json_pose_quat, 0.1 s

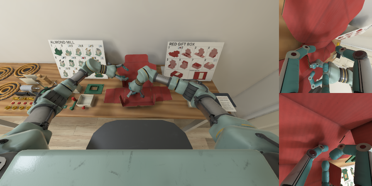R 508 67 15, 1 43 -90, 2 90 43, 10, tips 0 1 146, 17 9 109, -16 9 109. L 615 105 112, 21 -83 -52, 64 -28 71, 62, tips 0 39 147, 34 -19 147, -34 -19 147. Base. Head 0 55. Camera 97 1 618, 57 0 -82, 0 -100 0
{"right": {"position": [0.508, 0.067, 0.015], "rotation": [0.002, 0.011, 0.975, 0.221], "gripper": 0.010, "thumb": [0.000, 0.001, 0.146], "index": [0.017, 0.009, 0.109], "middle": [-0.016, 0.009, 0.109]}, "left": {"position": [0.615, 0.105, 0.112], "rotation": [0.483, 0.797, 0.353, -0.083], "gripper": 0.062, "thumb": [0.000, 0.039, 0.147], "index": [0.034, -0.019, 0.147], "middle": [-0.034, -0.019, 0.147]}, "base": [0.000, 0.000, 0.000], "head": [-0.002, 0.961]}

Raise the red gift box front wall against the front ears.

{"right": {"position": [0.507, 0.065, 0.006], "rotation": [-0.001, 0.014, 0.976, 0.216], "gripper": 0.022, "thumb": [0.000, -0.019, 0.155], "index": [0.017, 0.010, 0.109]}, "left": {"position": [0.613, 0.103, 0.097], "rotation": [0.482, 0.797, 0.354, -0.083]}}
